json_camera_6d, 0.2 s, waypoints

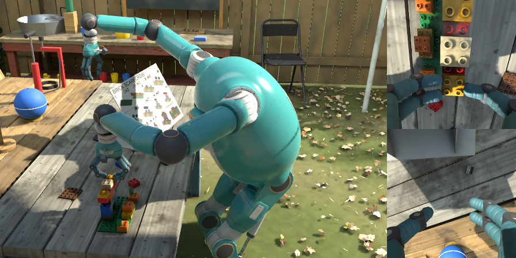R -449 -244 1925, -1 91 42, -40 39 -83, 54, tips 0 -36 146, 12 35 147, -12 35 146. L -277 168 1450, 1 90 43, -100 -3 8, 27, tips 0 24 129, 12 -20 130, -12 -20 130. Base. Camera 887, 0 -90 -43
{"right": {"position": [-0.449, -0.244, 1.925], "rotation": [0.917, 0.175, -0.359, -0.400, 0.387, -0.831], "gripper": 0.054, "thumb": [0.000, -0.036, 0.146], "index": [0.012, 0.035, 0.147], "middle": [-0.012, 0.035, 0.146]}, "left": {"position": [-0.277, 0.168, 1.450], "rotation": [-0.087, 0.431, -0.898, -0.996, -0.033, 0.081], "gripper": 0.027, "thumb": [0.000, 0.024, 0.129], "index": [0.012, -0.020, 0.130], "middle": [-0.012, -0.020, 0.130]}, "base": [0.000, 0.000, 0.000]}

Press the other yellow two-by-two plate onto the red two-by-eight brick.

{"right": {"position": [-0.449, -0.245, 1.926], "rotation": [0.917, 0.175, -0.359, -0.400, 0.387, -0.831], "gripper": 0.053, "thumb": [0.000, -0.036, 0.146], "index": [0.012, 0.035, 0.147], "middle": [-0.012, 0.035, 0.146]}, "left": {"position": [-0.277, 0.168, 1.450], "rotation": [-0.087, 0.431, -0.898, -0.996, -0.034, 0.081], "gripper": 0.039, "thumb": [0.000, 0.030, 0.129], "index": [0.012, -0.028, 0.130], "middle": [-0.012, -0.029, 0.130]}, "base": [0.000, 0.000, 0.000]}
